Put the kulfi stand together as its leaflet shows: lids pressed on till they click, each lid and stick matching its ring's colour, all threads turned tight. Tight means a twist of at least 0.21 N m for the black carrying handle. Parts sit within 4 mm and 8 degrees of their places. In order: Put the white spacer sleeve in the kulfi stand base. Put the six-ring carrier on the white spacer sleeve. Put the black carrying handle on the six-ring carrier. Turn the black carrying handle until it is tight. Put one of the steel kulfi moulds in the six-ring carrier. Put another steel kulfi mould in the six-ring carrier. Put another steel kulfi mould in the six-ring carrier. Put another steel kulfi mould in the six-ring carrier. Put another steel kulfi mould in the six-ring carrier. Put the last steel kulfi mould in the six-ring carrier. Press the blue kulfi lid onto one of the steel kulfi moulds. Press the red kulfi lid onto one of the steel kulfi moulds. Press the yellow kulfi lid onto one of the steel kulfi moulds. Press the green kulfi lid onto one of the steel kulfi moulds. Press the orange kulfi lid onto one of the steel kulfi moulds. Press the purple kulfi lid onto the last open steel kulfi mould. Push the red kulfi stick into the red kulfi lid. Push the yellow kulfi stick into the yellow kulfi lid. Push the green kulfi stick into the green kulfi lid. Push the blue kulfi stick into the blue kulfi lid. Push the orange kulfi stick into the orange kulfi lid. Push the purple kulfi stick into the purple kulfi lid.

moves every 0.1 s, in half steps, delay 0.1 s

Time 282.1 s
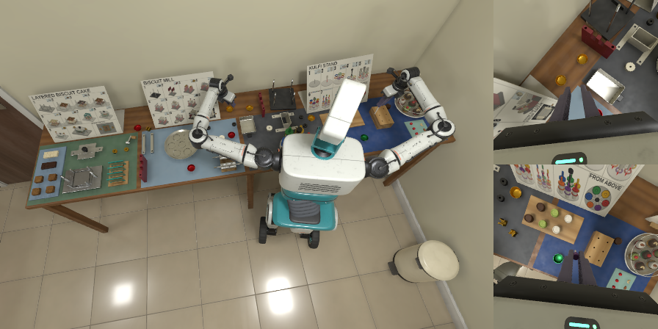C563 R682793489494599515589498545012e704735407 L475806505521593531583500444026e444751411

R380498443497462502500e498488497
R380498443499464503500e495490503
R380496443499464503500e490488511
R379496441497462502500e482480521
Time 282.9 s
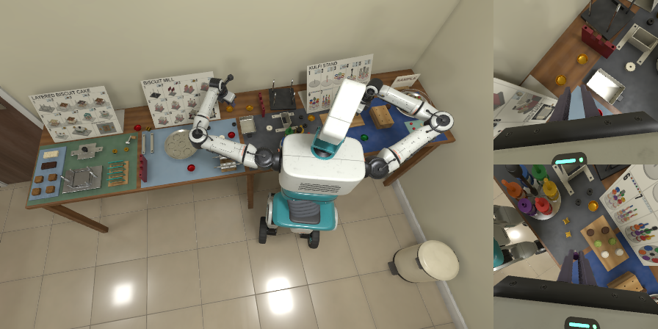C563 R627790462487599509548499588012e697726413 L475806505521593531583500444026e444751411

R379496441497462502500e442464550
R379498441499462503500
R381496442499464503500
R384496443499464503500
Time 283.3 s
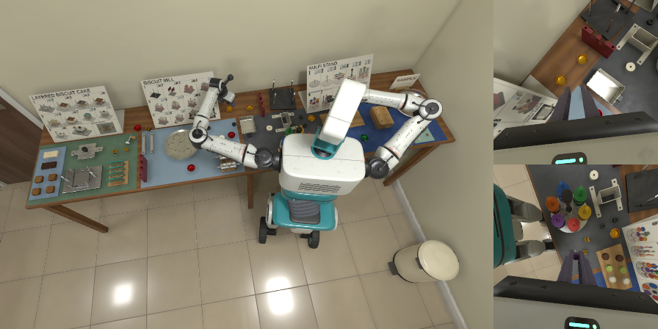C563 R601789450486599504522499598012e682718425 L475806505521593531583500444026e444751411

R395500448498466504500
R411504456497472502500e426484537
R444514474498484501500
R474524488499494503500
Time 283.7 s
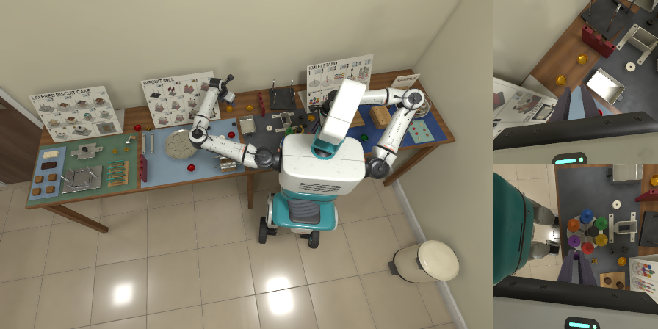C563 R583790441486599501502500600012e667714433 L475806505521593531583500444026e444751411

R492524495499498503500
R498514501
R498506501
hold
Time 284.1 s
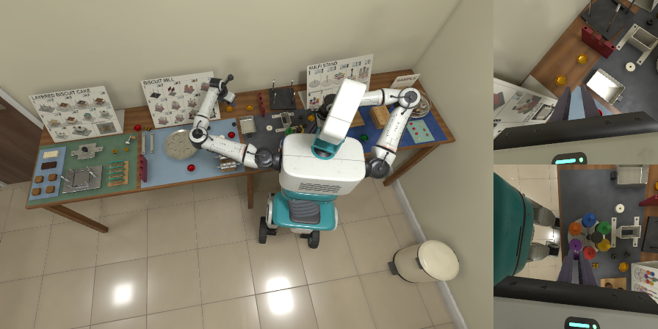C563 R582794440485599500501500600012e666716434 L475806505521593531583500444026e444751411

hold
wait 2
R491506501500500504500
R483510499500500507500
R486516500
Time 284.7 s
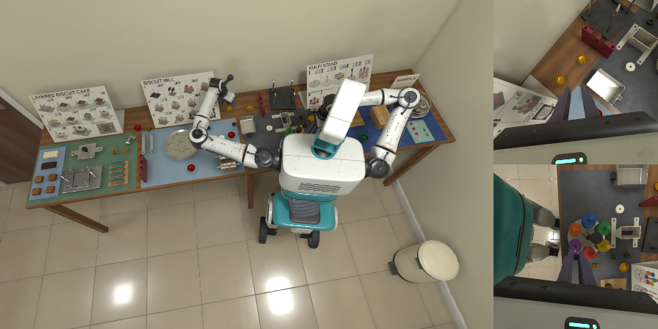C563 R581795440483599500501500600012e666716435 L475806505521593531583500444026e444751411

R493520500
R500520500
R500520500501500502500
R500530500
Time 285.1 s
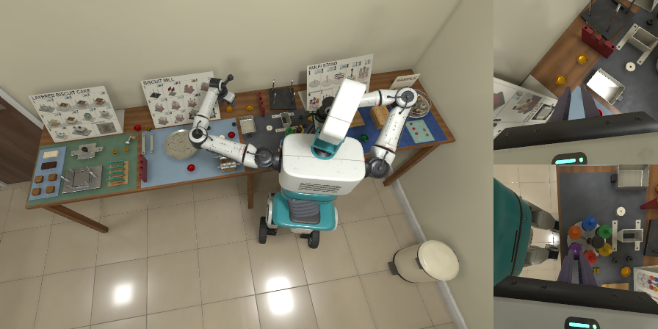C563 R579799440481598500501500600012e665719437 L475806505521593531583500444026e444751411

R501542502
R500546500
R500546500
R500542500
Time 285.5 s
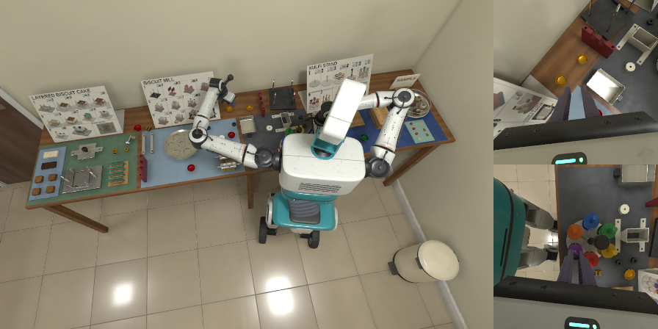C563 R579808440481598500501500600012e664723439 L475806505521593531583500444026e444751411

R500538500e491510508
R500528500
R500516500
R502508499
